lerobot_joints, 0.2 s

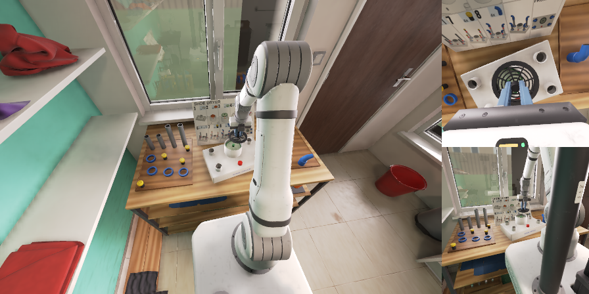R joints 9 27 110 0 35 -3, 579 -85 203, 13 -2 -99, -13 -99 0, 16. Torso joints 521. Base. Head -12 49. Camera 0 135 790, 65 -13 -75, -20 -98 0
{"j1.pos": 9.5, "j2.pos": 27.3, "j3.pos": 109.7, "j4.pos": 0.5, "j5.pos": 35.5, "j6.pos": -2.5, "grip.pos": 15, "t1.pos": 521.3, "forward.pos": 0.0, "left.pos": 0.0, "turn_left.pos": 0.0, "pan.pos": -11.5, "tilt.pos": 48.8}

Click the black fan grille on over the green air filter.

{"j1.pos": 6.9, "j2.pos": 27.4, "j3.pos": 112.6, "j4.pos": 0.1, "j5.pos": 32.6, "j6.pos": 0.0, "grip.pos": 7, "t1.pos": 521.3, "forward.pos": 0.2, "left.pos": 0.0, "turn_left.pos": 0.0, "pan.pos": -11.5, "tilt.pos": 48.8}
